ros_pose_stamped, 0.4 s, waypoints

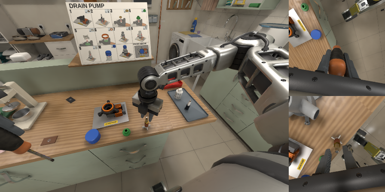R 350 -125 96, 0 1 -100, -75 -66 -1, 29. L 280 200 287, -2 -1 -100, -74 67 1, 29. Base. Head -20 44. Camera 117 -28 472, 68 -25 -69, -34 -94 0
right_pose: {position: {x: 0.3503, y: -0.1246, z: 0.0961}, orientation: {x: -0.910, y: 0.414, z: 0.000, w: 0.003}}
right_gripper: {position: 0.0289}
left_pose: {position: {x: 0.2797, y: 0.2002, z: 0.2871}, orientation: {x: 0.406, y: -0.914, z: 0.002, w: 0.013}}
left_gripper: {position: 0.0289}
base: {forward: 0.0000, left: 0.0000, turn_left: 0.000}
head: {pan: -0.350, tilt: 0.767}

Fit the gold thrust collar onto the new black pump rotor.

right_pose: {position: {x: 0.3501, y: -0.1249, z: 0.0634}, orientation: {x: -0.908, y: 0.418, z: 0.001, w: 0.003}}
left_pose: {position: {x: 0.2795, y: 0.2001, z: 0.2873}, orientation: {x: 0.406, y: -0.914, z: 0.002, w: 0.014}}
left_gripper: {position: 0.0000}
base: {forward: -0.0002, left: 0.0000, turn_left: 0.000}
head: {pan: -0.348, tilt: 0.766}
